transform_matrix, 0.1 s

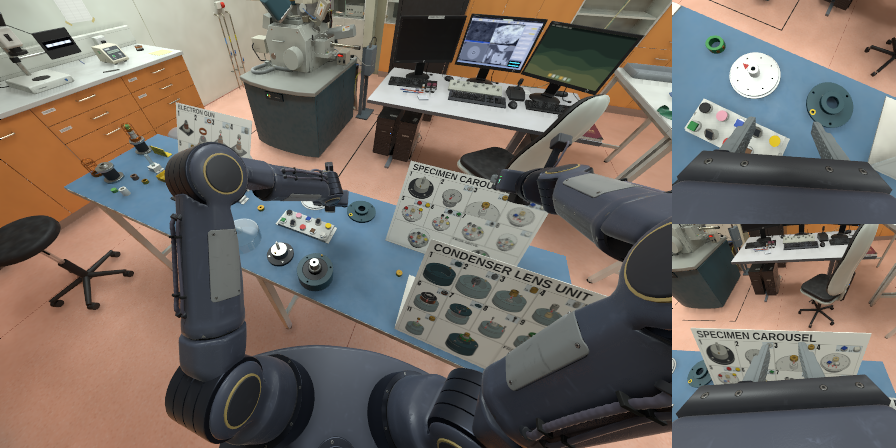R 564 -381 331, 81 -14 -57, -17 -99 0, 40. L 634 85 125, 55 3 -83, 5 -100 -1, 80. Base. Camera 49 8 726, 63 7 -77, 11 -99 0
right matrix: 0.563 -0.171 0.808 0.564 -0.100 -0.985 -0.138 -0.381 0.820 -0.003 -0.572 0.331; gripper: 0.040
left matrix: 0.834 0.046 0.549 0.634 0.034 -0.999 0.033 0.085 0.550 -0.008 -0.835 0.125; gripper: 0.080
base: 0.000 0.000 0.000

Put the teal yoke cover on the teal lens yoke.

right matrix: 0.563 -0.171 0.808 0.564 -0.101 -0.985 -0.138 -0.381 0.820 -0.004 -0.572 0.331
left matrix: 0.876 0.002 0.482 0.666 -0.004 -1.000 0.011 0.044 0.482 -0.011 -0.876 0.122
